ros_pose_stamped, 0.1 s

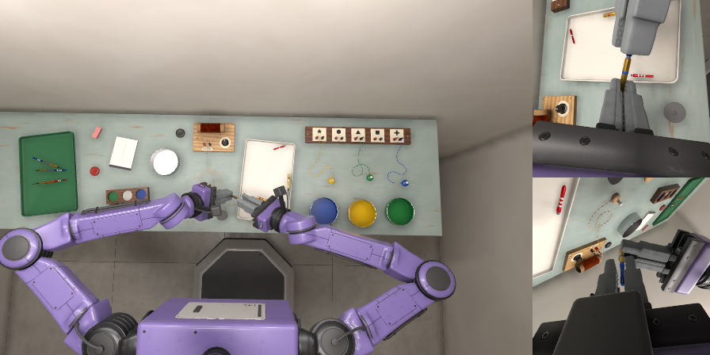R 399 -31 140, 37 78 -51, -60 62 50, 12. L 419 22 117, 27 -60 -75, -89 15 -43, 6. Base. Camera 341 -89 1169, 13 -1 -99, 2 -100 1
right_pose: {position: {x: 0.3992, y: -0.0309, z: 0.1403}, orientation: {x: -0.213, y: 0.842, z: 0.380, w: 0.319}}
right_gripper: {position: 0.0125}
left_pose: {position: {x: 0.4187, y: 0.0220, z: 0.1169}, orientation: {x: 0.557, y: -0.753, z: 0.342, w: 0.076}}
left_gripper: {position: 0.0056}
base: {forward: 0.0000, left: 0.0000, turn_left: 0.000}

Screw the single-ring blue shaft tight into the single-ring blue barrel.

right_pose: {position: {x: 0.3989, y: -0.0310, z: 0.1405}, orientation: {x: -0.403, y: 0.770, z: 0.296, w: 0.396}}
left_pose: {position: {x: 0.4187, y: 0.0222, z: 0.1170}, orientation: {x: 0.557, y: -0.753, z: 0.342, w: 0.076}}
left_gripper: {position: 0.0000}
